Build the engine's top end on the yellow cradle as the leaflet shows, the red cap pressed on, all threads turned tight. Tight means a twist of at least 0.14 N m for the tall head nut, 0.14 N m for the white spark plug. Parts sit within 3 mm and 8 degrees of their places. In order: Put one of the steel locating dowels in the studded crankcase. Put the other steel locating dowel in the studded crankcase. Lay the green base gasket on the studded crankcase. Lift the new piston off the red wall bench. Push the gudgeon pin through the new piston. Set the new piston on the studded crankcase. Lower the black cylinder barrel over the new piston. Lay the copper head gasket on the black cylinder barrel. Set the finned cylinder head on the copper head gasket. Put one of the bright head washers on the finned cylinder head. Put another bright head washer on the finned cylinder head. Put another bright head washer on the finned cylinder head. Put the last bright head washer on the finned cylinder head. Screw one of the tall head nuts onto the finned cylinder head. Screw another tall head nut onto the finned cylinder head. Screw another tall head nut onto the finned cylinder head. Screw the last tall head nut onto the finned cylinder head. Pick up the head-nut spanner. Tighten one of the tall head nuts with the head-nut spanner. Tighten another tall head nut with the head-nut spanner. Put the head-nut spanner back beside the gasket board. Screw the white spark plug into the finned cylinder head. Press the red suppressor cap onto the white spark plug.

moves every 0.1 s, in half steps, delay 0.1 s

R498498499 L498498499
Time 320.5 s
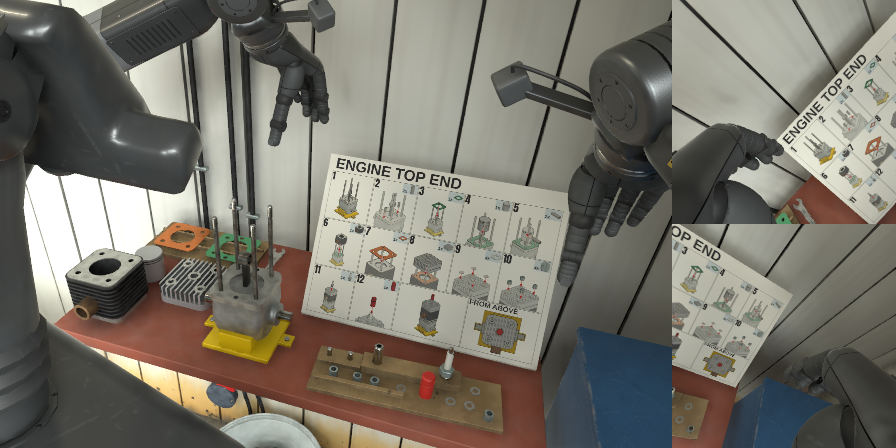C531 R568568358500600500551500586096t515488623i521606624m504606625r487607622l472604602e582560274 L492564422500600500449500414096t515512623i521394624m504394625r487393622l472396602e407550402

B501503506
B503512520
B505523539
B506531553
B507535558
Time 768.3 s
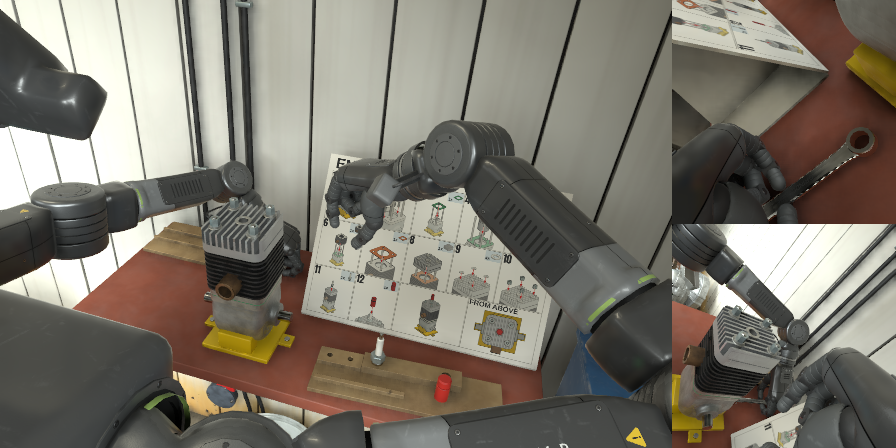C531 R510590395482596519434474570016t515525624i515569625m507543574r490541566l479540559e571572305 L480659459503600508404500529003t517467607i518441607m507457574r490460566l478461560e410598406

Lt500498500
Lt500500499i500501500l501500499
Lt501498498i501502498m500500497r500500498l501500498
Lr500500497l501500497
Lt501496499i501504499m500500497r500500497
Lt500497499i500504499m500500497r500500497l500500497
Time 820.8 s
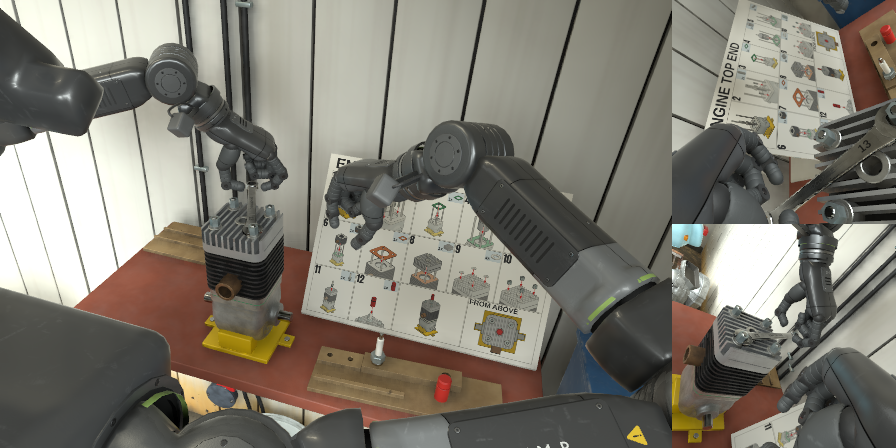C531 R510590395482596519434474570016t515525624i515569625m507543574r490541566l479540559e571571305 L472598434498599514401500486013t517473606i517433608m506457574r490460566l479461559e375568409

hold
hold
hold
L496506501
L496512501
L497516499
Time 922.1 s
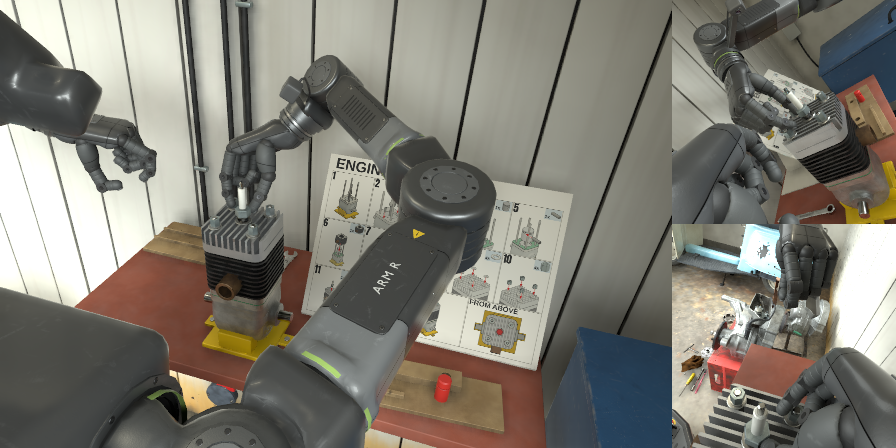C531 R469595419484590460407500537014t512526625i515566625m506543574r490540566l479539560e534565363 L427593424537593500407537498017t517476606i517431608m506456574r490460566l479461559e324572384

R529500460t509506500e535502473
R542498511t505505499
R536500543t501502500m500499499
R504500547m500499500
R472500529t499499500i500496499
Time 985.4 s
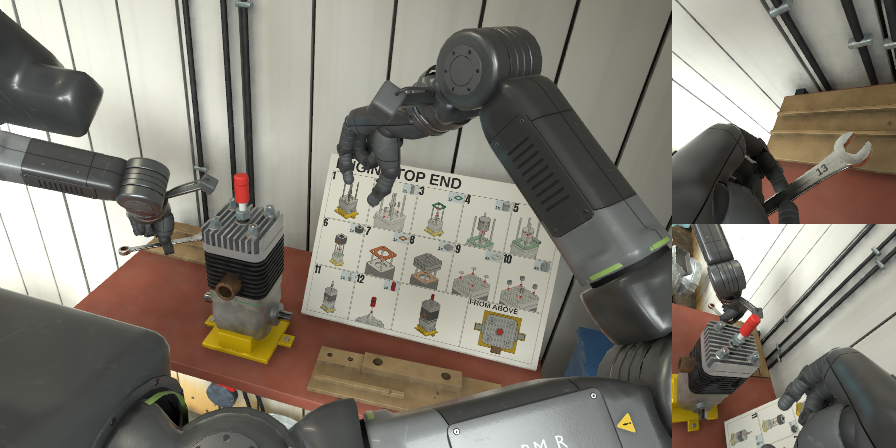C531 R513570389489598514439482577020t516522624i515571625m506543574r490540566l478539559e569570311 L427638450503600504537502407002t519466607i519443609m506455563r490457556l478458551e360571407

L526404453496534512500e502448489
L524408454498534513500e504448488
L524410454498532513500e504450486
L525406455498532511500e507450485
L523408452496532512500e509452484
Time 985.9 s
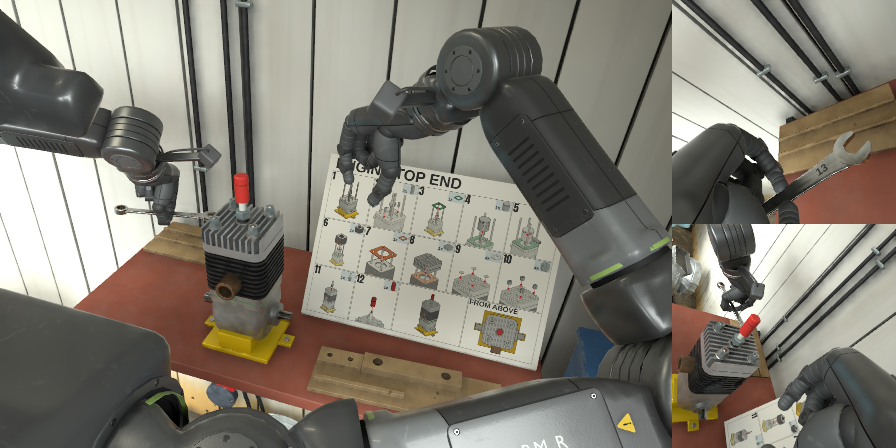C531 R513570389489598514439482577020t516522624i515571625m506543574r490540566l478539559e569570311 L434614438492600502507503400002t519466607i519443609m506455563r490457556l478458551e360558404

L524406454496532512500e513452483
L525410455498532511500e513454483
L520432461499526509500
L517458471498520507500
L509490484
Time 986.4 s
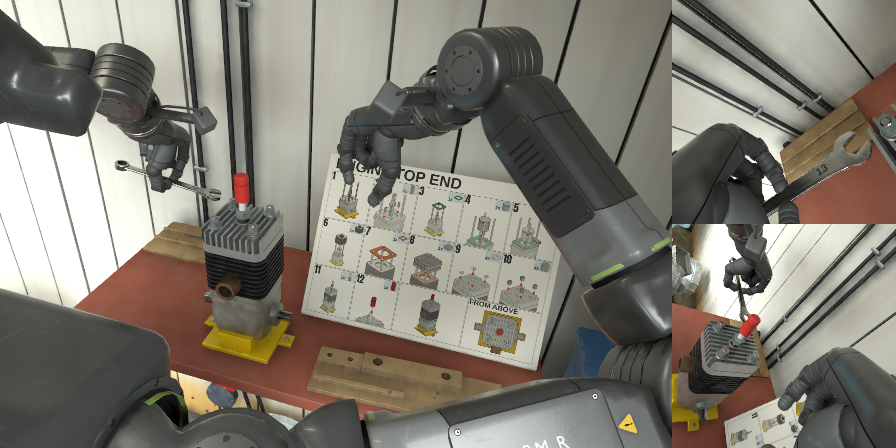C531 R513570389489598514439482577020t516522624i515571625m506543574r490540566l478539559e569570311 L440593427483598504480500402002t519466607i519443609m506455563r490457556l478458551e363546399

L505504496t499491496i501510494
L500508500500500500500
L497502499
hold
hold
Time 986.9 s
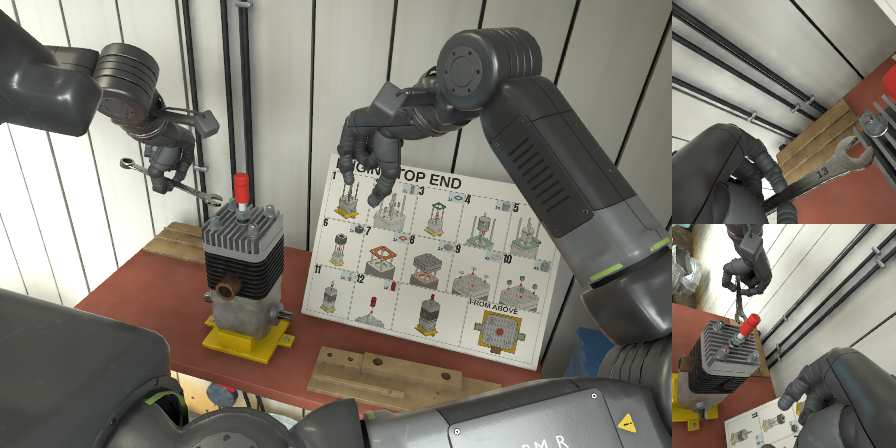C531 R513570389489598514439482577020t516522624i515571625m506543574r490540566l478539559e569570311 L441594426481598503477499403002t518466606i518443608m506455563r490457556l478458551e364546400

L501498502499500498500
L503500508499502498500
L503500509499502496500
L503500509499502496500
hold
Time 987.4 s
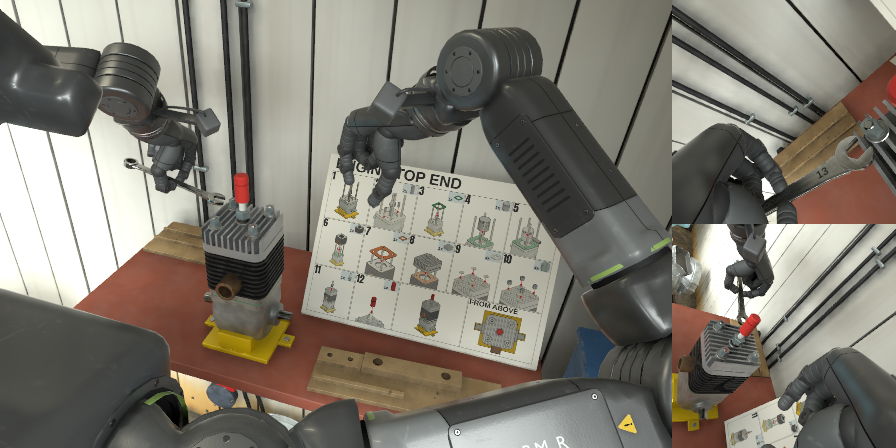C531 R513570389489598514439482577020t516522624i515571625m506543574r490540566l478539559e569570311 L442594428483599503476499403002t518466606i518443608m506455563r490457556l478458551e364547400

L500498500
hold
hold
L502498499
L506500500502498499500
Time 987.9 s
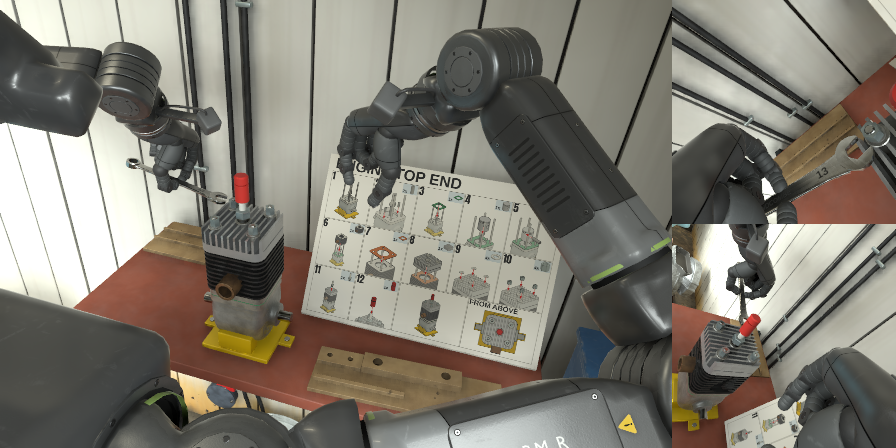C531 R513570389489598514439482577020t516522624i515571625m506543574r490540566l478539559e569570311 L443594428484599503476499403002t518466606i518443608m506455563r490457556l478458551e365547400

L511502500
L510502499
L512500498
L513500500
L511500500
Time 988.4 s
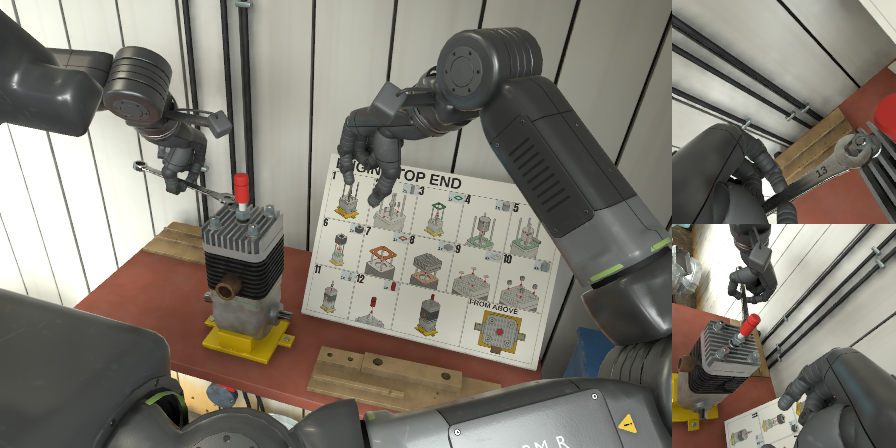C531 R513570389489598514439482577020t516522624i515571625m506543574r490540566l478539559e569570311 L446595428484599503477499403002t518466606i518443608m506455563r490457556l478458551e368547401

L508502499
L504500499
hold
hold
hold
L502498506500514500500
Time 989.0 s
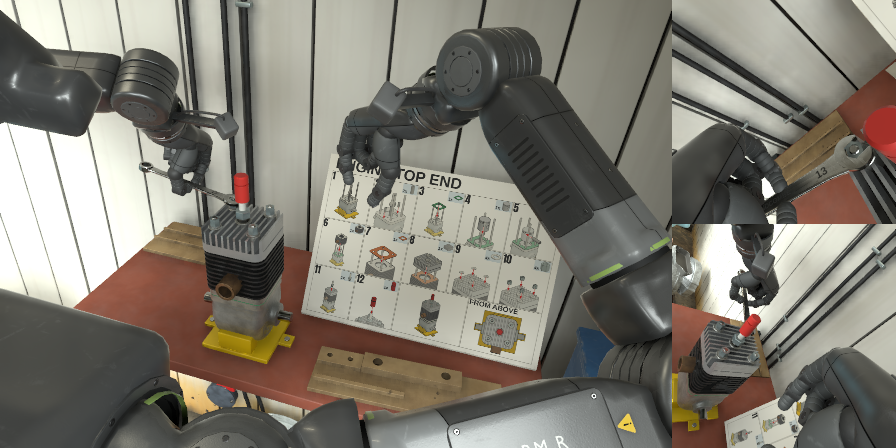C531 R513570389489598514439482577020t516522624i515571625m506543574r490540566l478539559e569570311 L448595428484599503477499403002t517466606i518443608m506455563r490457556l478458551e370547401

L503498514500526500500
L504498518499532498500
L506496517499532498500e479512501
L507496519502532499500e481510500
L508498518502530499500e488512502
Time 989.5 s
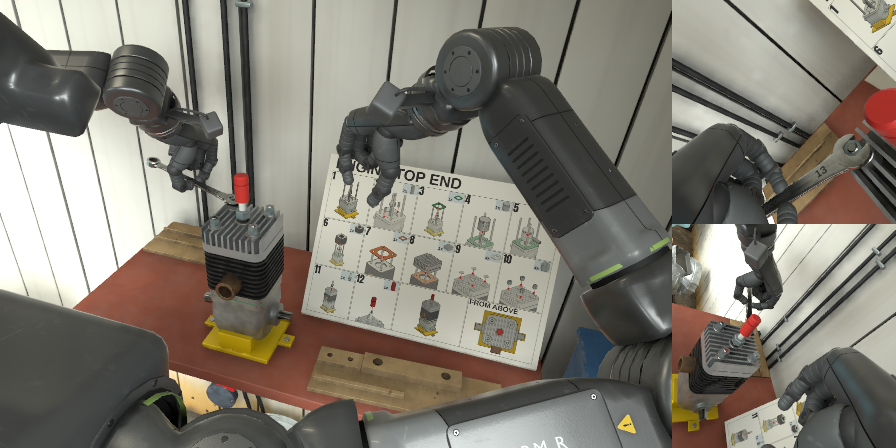C531 R513570389489598514439482577020t516522624i515571625m506543574r490540566l478539559e569570311 L449595431485599506457499410002t518467607i518444608m506455563r490457556l478458551e366550402

L506498513500520500500
L502498506
hold
hold
L505496507502510499500
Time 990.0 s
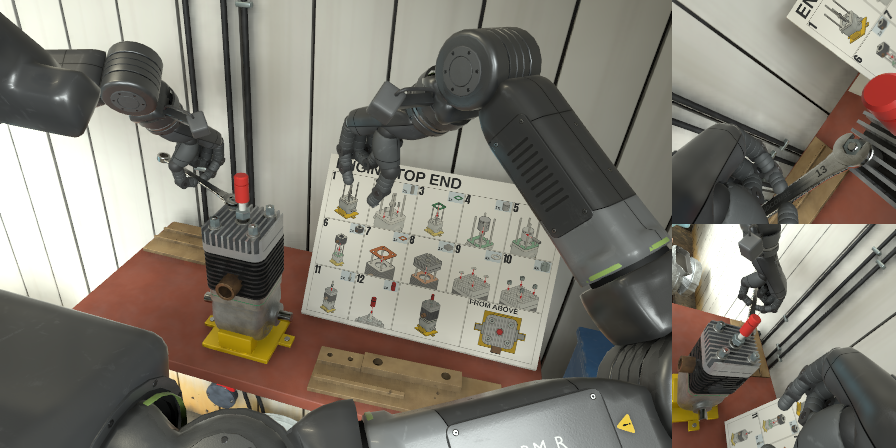C531 R513570389489598514439482577020t516522624i515571625m506543574r490540566l478539559e569570311 L450595434486599508445499417002t518467607i518444608m506455563r490457556l478458551e364552402

L508498510500518500500
L505498509500514500500
hold
hold
hold
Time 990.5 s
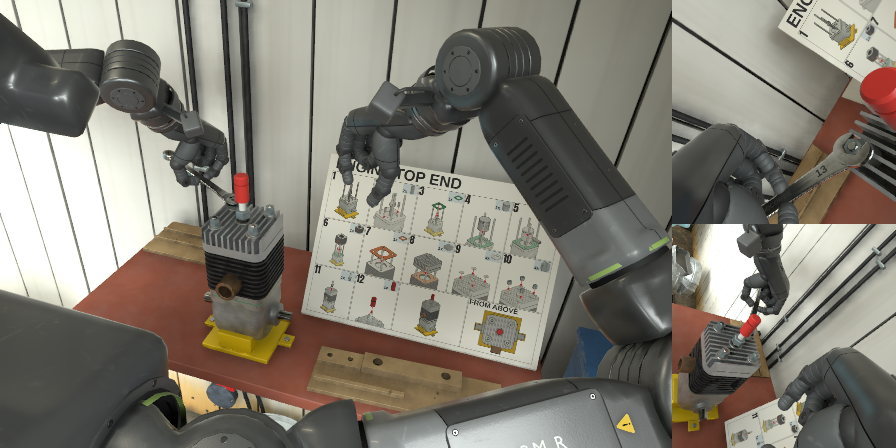C531 R513570389489598514439482577020t516522624i515571625m506543574r490540566l478539559e569570311 L451595435487599510438499422002t518467607i519444608m506455563r490457556l478458551e363553403

L504498505499508498500
L508498510499516498500
L507498508500512500500t499491495
hold
hold
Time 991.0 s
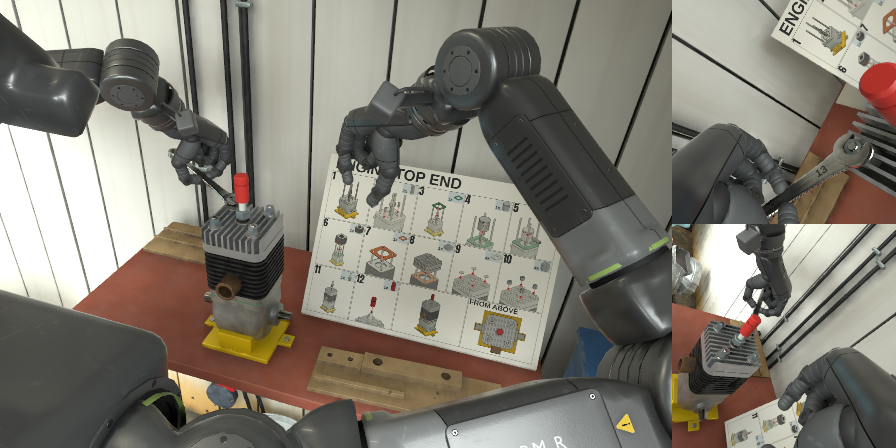C531 R513570389489598514439482577020t516522624i515571625m506543574r490540566l478539559e569570311 L451595436488599511432500427002t518467607i519444608m506455563r490457556l478458551e362554403

hold
L504496505500508500500
L508496510500516500500
L510498511500520500500
L510498509500518500500
L506498506500512500500
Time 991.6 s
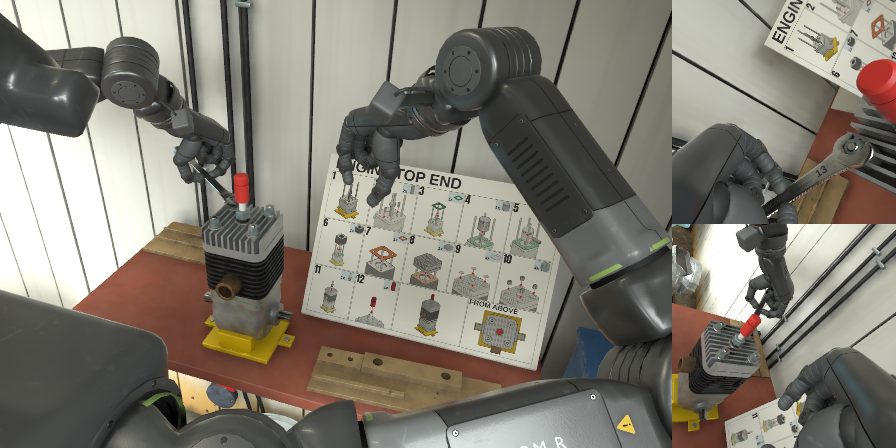C531 R513570389489598514439482577020t516522624i515571625m506543574r490540566l478539559e569570311 L453595438489599512424499435002t518467607i519444608m506455563r490457556l478458551e362556404

hold
L503496503
hold
L503498501500498500500
L494498496500486500500
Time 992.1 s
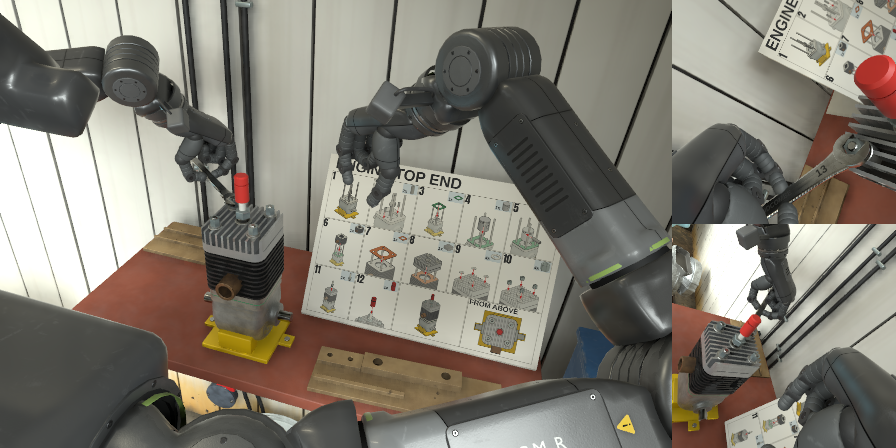C531 R513570389489598514439482577020t516522624i515571625m506543574r490540566l478539559e569570311 L453595438489599512422500437002t518467607i519444608m506455563r490457556l478458551e362557404

L489496491500476500500e502480493
L491496493500480500500
hold
hold
hold
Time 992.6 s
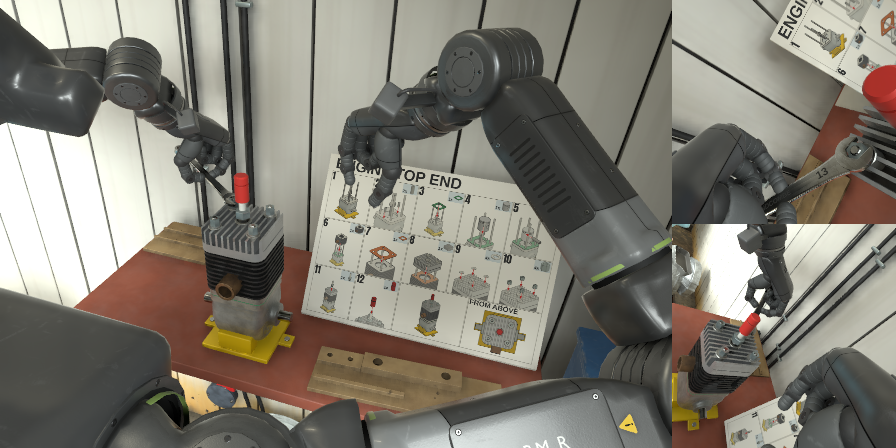C531 R514570389489598514439482577020t516522624i515571625m506543574r490540566l478539559e569570311 L452595437488599511431500428002t517466606i518444608m506455563r490457556l478458551e362554403

hold
hold
L496496499
hold
L494496502
L492496503
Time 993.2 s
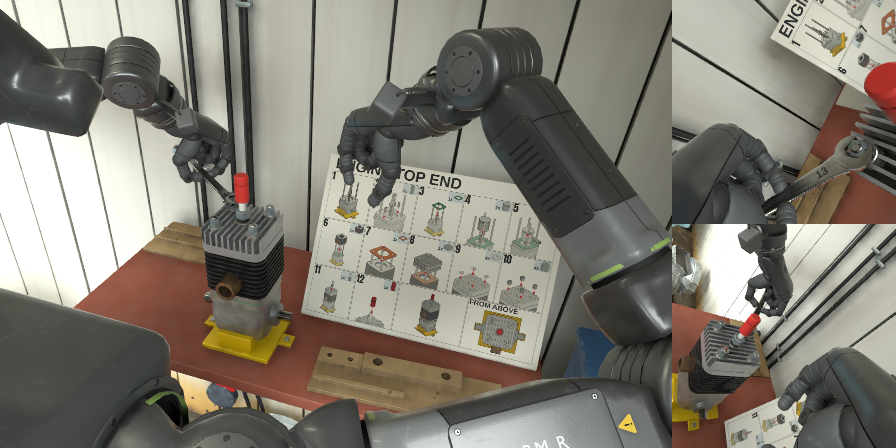C531 R513570389489598514439482577020t516522624i515571625m506543574r490540566l478539559e569570311 L452595437488599511431500428002t517466606i518444608m506455563r490457556l478458551e362554403

hold
hold
hold
L492496501
L485494505
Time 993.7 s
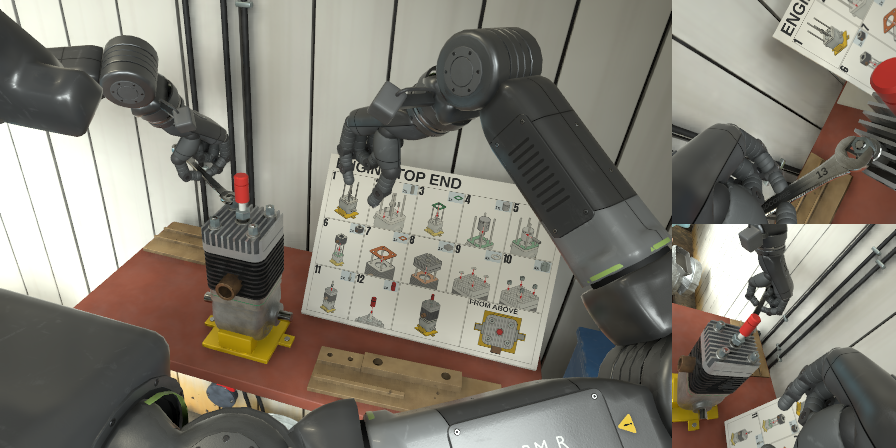C531 R513570389489598514439482577020t516522624i515571625m506543574r490540566l478539559e569570311 L451595438488599511431500428002t517466606i518444608m506455563r490457556l478458551e361554403

L481486507
L481480507
L490470508500504500500
L504466511500510500500
L522476516500520500500
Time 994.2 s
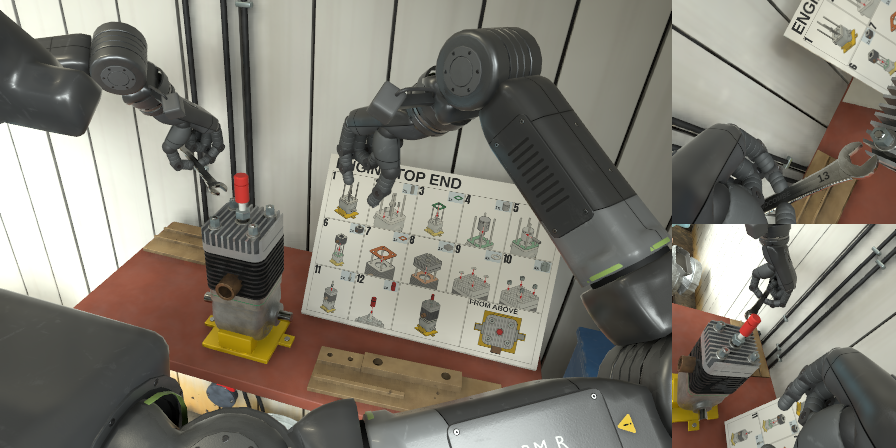C531 R513570389489598514439482577020t516522624i515571625m506543574r490540566l478539559e569570311 L448590440488599511429499429002t516466606i518444608m506455563r490457556l478458551e359554402

L538492523500530500500
L545500525501536502500
L546502524501538502500
L546500518502538499500
L544500512502536499500
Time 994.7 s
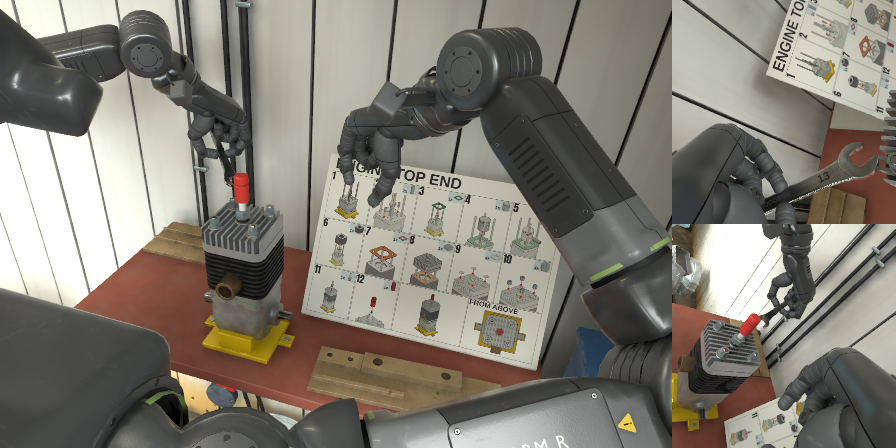C531 R513570389489598514439483577020t516522624i515571625m506543574r490540566l478539559e569570311 L459589447490599514412498453002t516466606i518444608m506455563r490457556l478458551e367557405

L542498506502536499500e541510509
L542498500500536500500
L542498494500536500500
L543498489500536500500
L542498487501536497500
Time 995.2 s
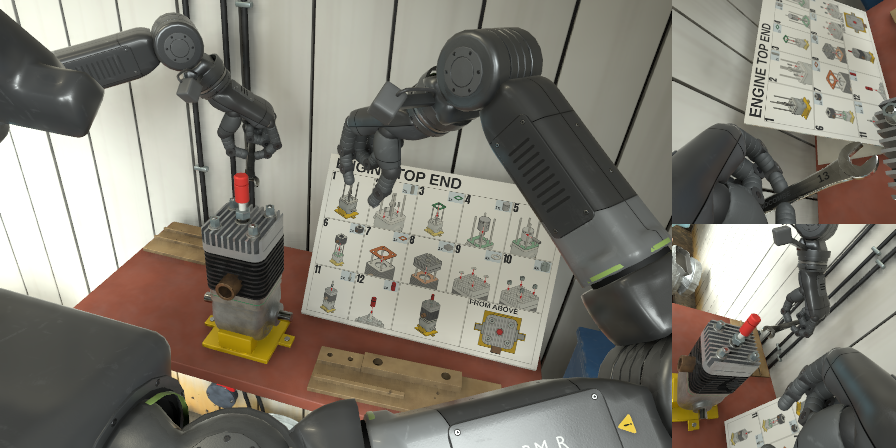C531 R514570389489598514439482577020t516522624i515571625m506543574r490540566l478539559e569570311 L472589447496599517401498487002t516466606i518444608m506455563r490457556l478458551e382561408

L540502488499534498500
L534506488500528500500
L528512488500522500500
L514514491502514499500
L502514495
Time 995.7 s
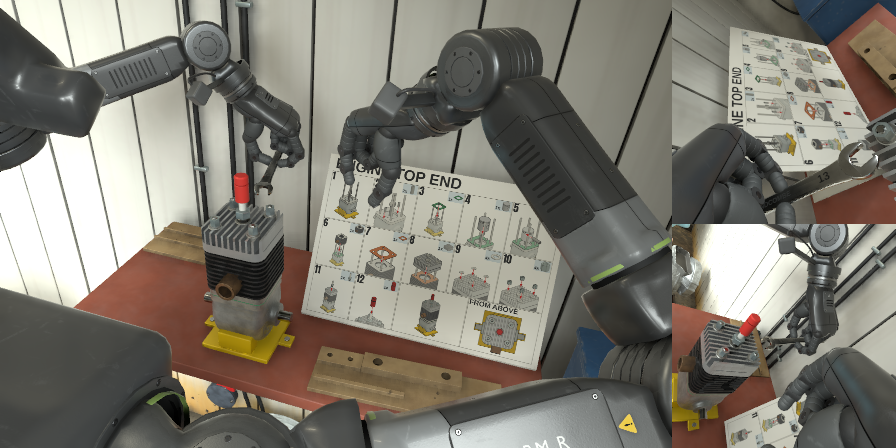C531 R514570389489598514439482577020t516522624i515571625m506543574r490540566l478539559e569570311 L481592445500599517400499510002t516466606i518444608m506455563r490457556l478458551e390564409

L497508497
hold
hold
hold
L499500496497492497500
L501502496494486496500
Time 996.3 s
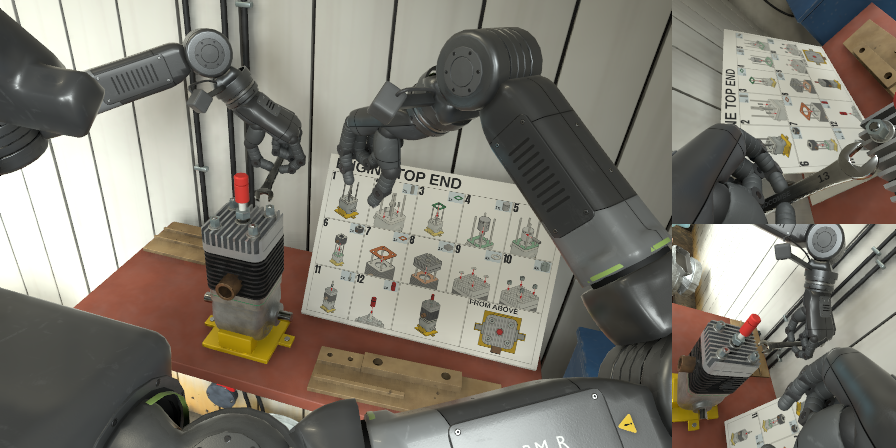C531 R513570389489598514439482577020t516522624i515571625m506543574r490540566l478539559e569570311 L481594444500598517401498511002t516466606i518444608m506455563r490457556l478458551e390566409

L500502494496488495500e492496501
L499502492499494496500
L498500494499496498500
L497498497500498500500
hold
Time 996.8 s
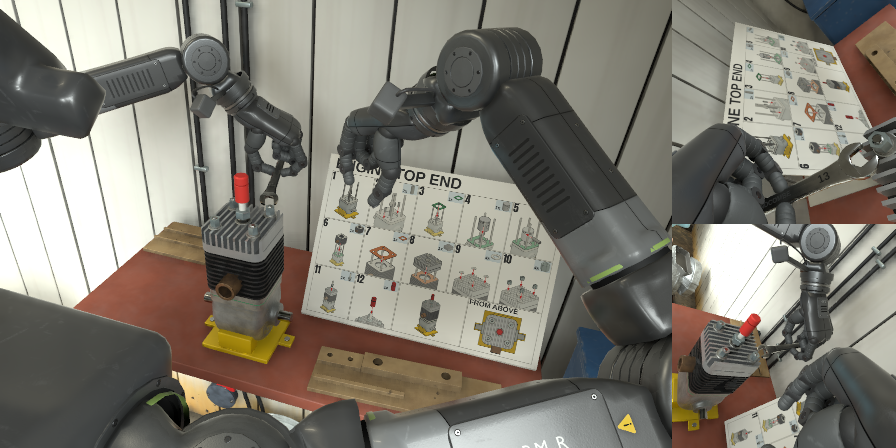C531 R513570389489598514439482577020t516522624i515571625m506543574r490540566l478539559e569570311 L482595443502599515400502502002t516466606i518444608m506455563r490457556l478458551e388565409

hold
hold
hold
L498498494
L500500489
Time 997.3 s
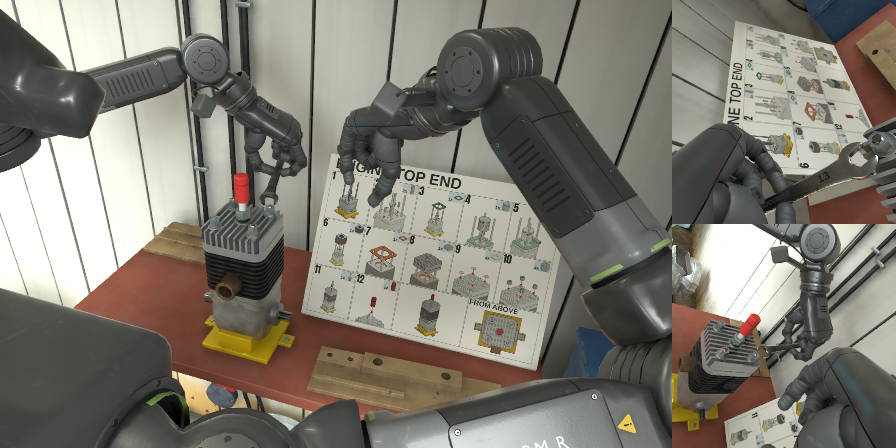C531 R513570389489598514439482577020t516522624i515571625m506543574r490540566l478539559e569570311 L482595443502599515400501503002t516466606i518444608m506455563r490457556l478458551e388565409

L500500487
L499500485
L499500485501500502500
L499500484
L499500485
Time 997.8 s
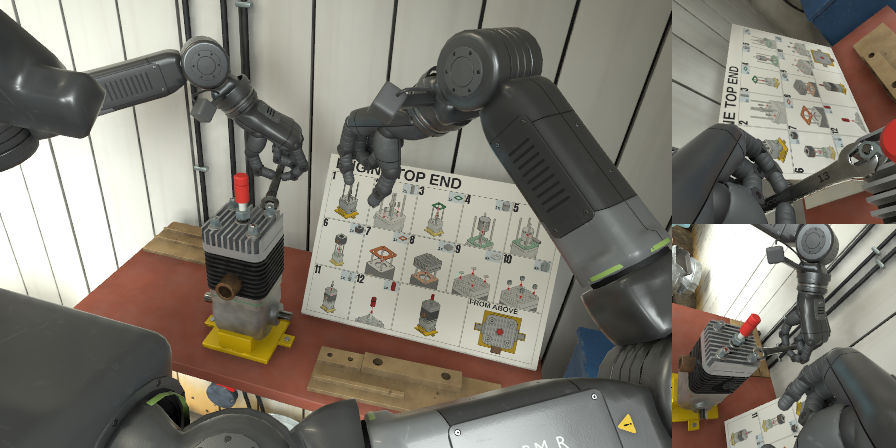C531 R513570389489598514439482577020t516522624i515571625m506543574r490540566l478539559e569570311 L482595440501599515400501503002t516466606i518444608m506455563r490457556l478458551e387565409

L499500490
L498498494
L499498496
Lt501492497i502510493
hold
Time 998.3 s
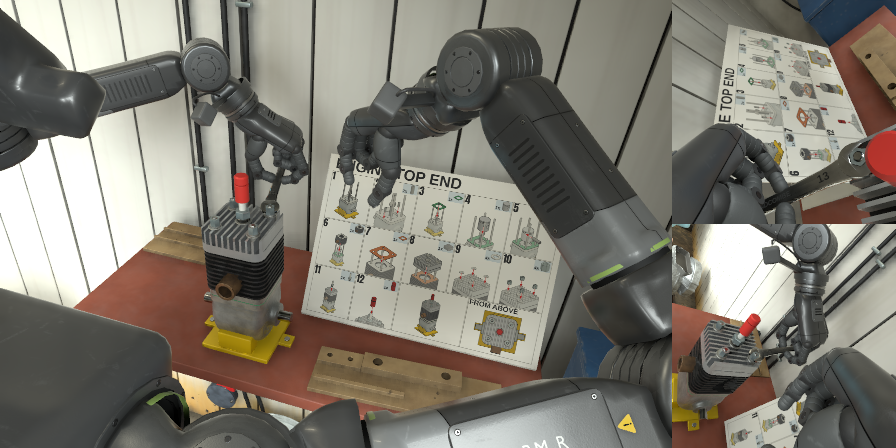C531 R513570389489598514439482577020t516522624i515571625m506543574r490540566l478539559e569570311 L483596438501599515400501502002t516466606i518444608m506455563r490457556l478458551e387565409

L499498496500502500500
L505496496500514500500
L511496494500524500500
L516498492500530500500
L516498492499530498500
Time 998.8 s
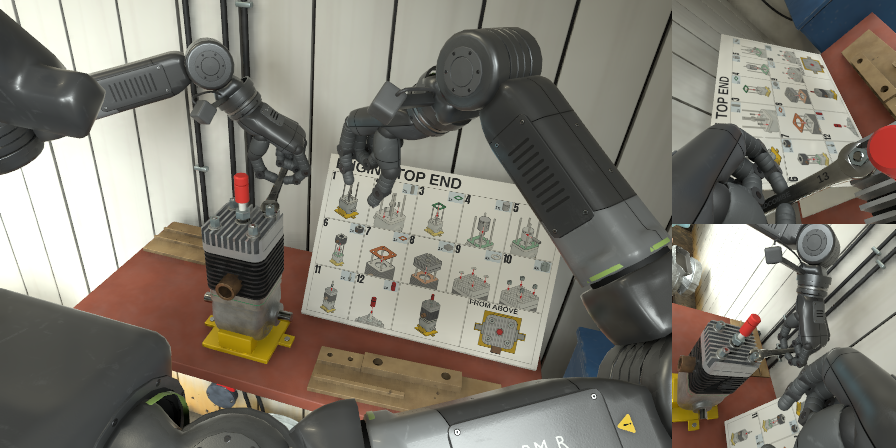C531 R513570389489598514439482577020t516522624i515571625m506543574r490540566l478539559e569570311 L484596438502599515401500514002t516467607i519444608m506455563r490457556l478458551e391567409

L513496494499520498500
L508496493
L506496494502502499500t501491495i502508495
hold
L502496495
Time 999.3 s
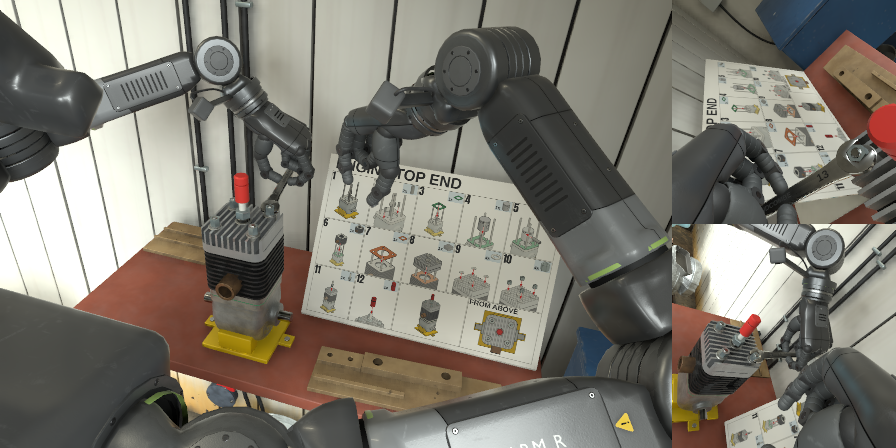C531 R513570389489598514439483577020t516522624i515571625m506543574r490540566l478539559e569570311 L486596438505599514403501525003t517468608i519445608m506455563r490457556l478458551e394568409

L499496496500492500500
L494496500500482500500
L489496499500478500500e478486499
L485496501502480499500
L489496500502488499500
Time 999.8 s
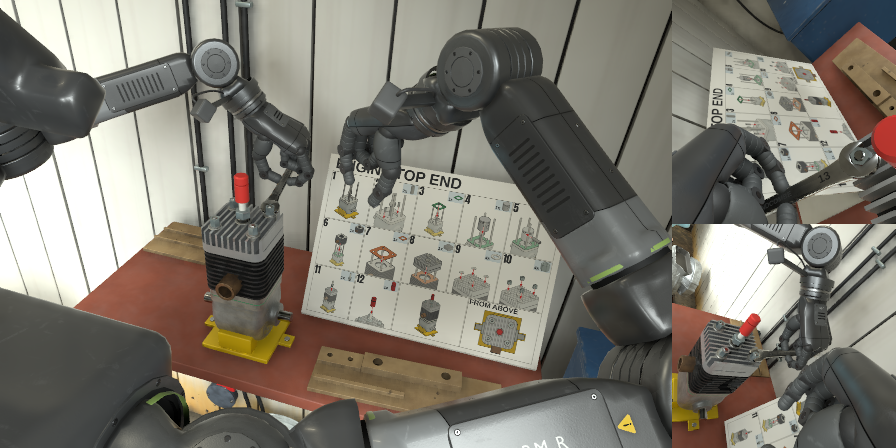C531 R514570389489598514439482577020t516522624i515571625m506543574r490540566l478539559e569570311 L485596438503599515401501515002t517467607i520444608m506455563r490457556l478458551e391567409

L494498500500494500500
hold
L497496499
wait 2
L496496499
L494496500
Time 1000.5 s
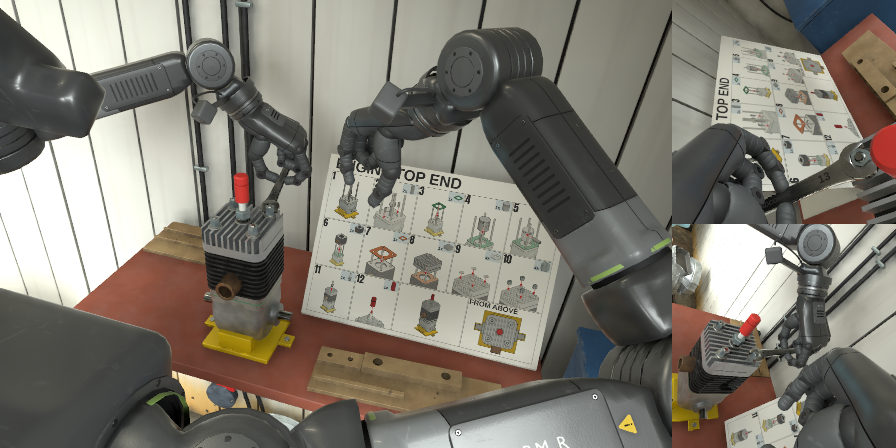C531 R513570389489598514439482577020t516522624i515571625m506543574r490540566l478539559e569570311 L484596438502599515400501509002t517467607i520444608m506455563r490457556l478458551e389566409

Lt502491496
hold
hold
L495496498501500497500
L493496498501498496500
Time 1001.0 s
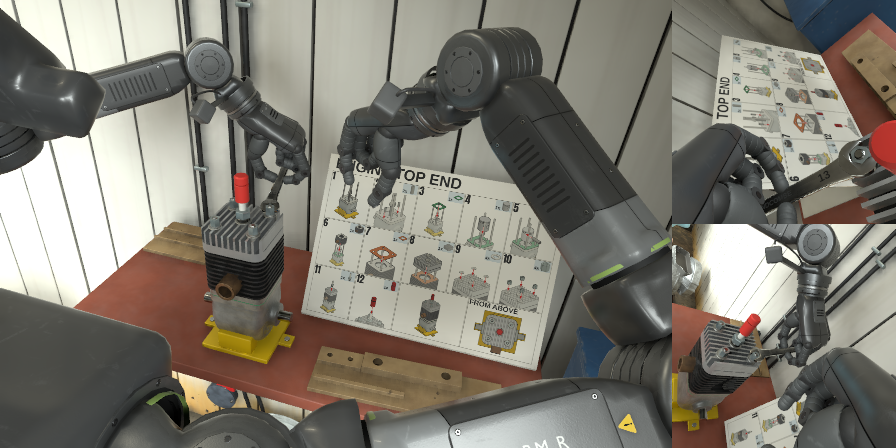C531 R513570389489598514439482577020t516522624i515571625m506543574r490540566l478539559e569570311 L484596439502599515400501509002t517467607i520444608m506455563r490457556l478458551e389566409

L492496501
L495496504
L496496506
L496496506
L494496506
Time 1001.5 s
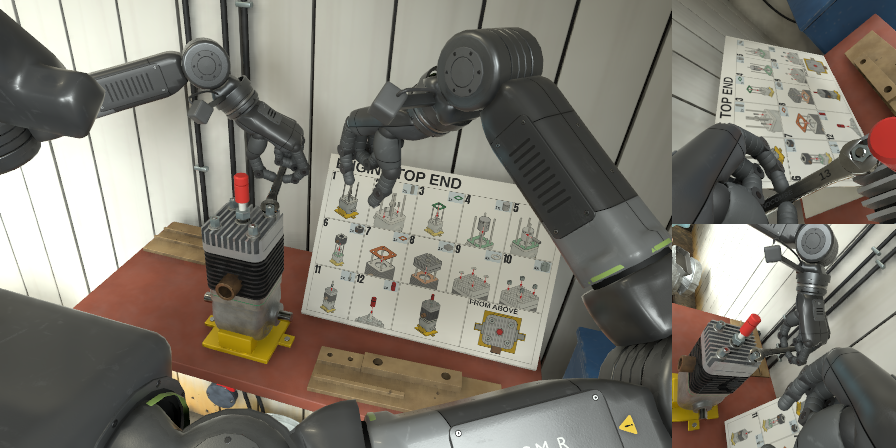C531 R514570389489598514439482577020t516522624i515571625m506543574r490540566l478539559e569570311 L483595439504599515400502509002t518467607i520444608m506455563r490457556l478458551e387566409

hold
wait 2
L494498502501496497500
L491498499501494497500
L491498499500492500500
L492496501500492500500
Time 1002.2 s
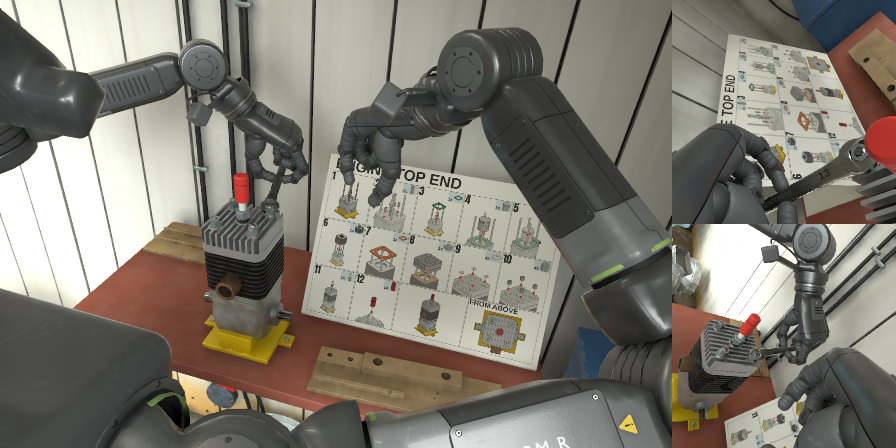C531 R514570389489598514439482577020t516522624i515571625m506543574r490540566l478539559e569570311 L483595439504599516400503506002t518466607i520443608m506455563r490457556l478458551e386567409

L492496501500496500500
L491496503
L491496505
L492496507
hold
